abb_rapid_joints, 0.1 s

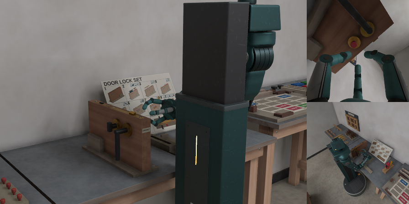R joints -83 17 110 56 -109 -77, -110 371 178, -100 -3 0, 1 -26 97, 39, tips 0 -28 152, 24 14 152, -24 14 152. Torso joints 539. Base. Camera -980 -899 592, 56 80 -23, 82 -58 0
MoveAbsJ [-83.5,16.8,110.1,56.0,-109.4,-76.9], vmax, fine, tool0;
g_MoveTo 38.9;
Set_thumb [0.0,-27.7,152.0];
Set_index [23.7,13.7,152.0];
Set_middle [-24.4,14.1,152.3];
Set_torso [539.0];
Set_base [0.0,0.0,0.0];

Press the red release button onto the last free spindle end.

MoveAbsJ [-83.1,17.0,110.2,56.4,-109.9,-76.9], vmax, fine, tool0;
g_MoveTo 39.4;
Set_thumb [0.0,-28.2,152.1];
Set_index [23.9,13.8,152.0];
Set_middle [-24.7,14.2,152.4];
